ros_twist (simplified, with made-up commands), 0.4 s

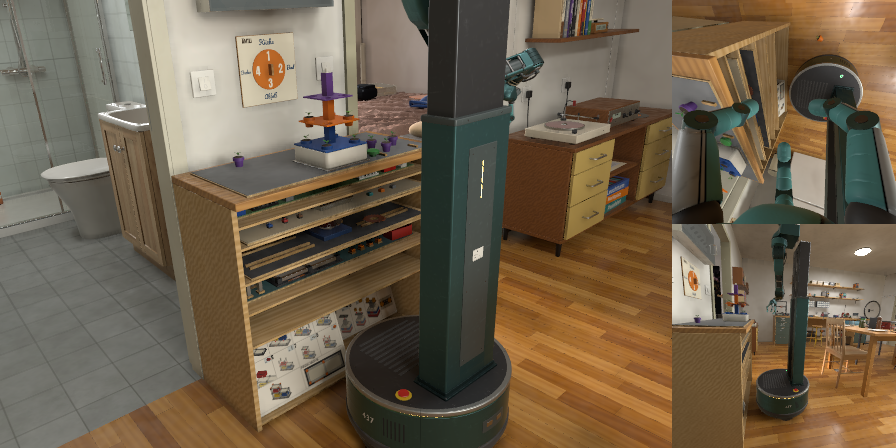R 103 -416 928, 28 24 -93, -86 49 -14, 68, tips 0 -42 153, 36 21 153, -37 22 153. Base. Camera -976 1150 1307, 72 -59 -37, -65 -76 -4

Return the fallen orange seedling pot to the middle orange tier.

twist: {linear: {x: -0.215, y: -0.153, z: -0.004}, angular: {x: -0.13, y: 0.12, z: -0.66}}
gripper: {position: 0.068}
thumb: {thumb_x: 0.000, thumb_y: 0.000, thumb_z: 0.000}
index: {index_x: 0.000, index_y: 0.000, index_z: 0.000}
middle: {middle_x: 0.000, middle_y: 0.000, middle_z: 0.000}
cmd_vel: {linear: {x: 0.000, y: 0.000}, angular: {z: 0.000}}
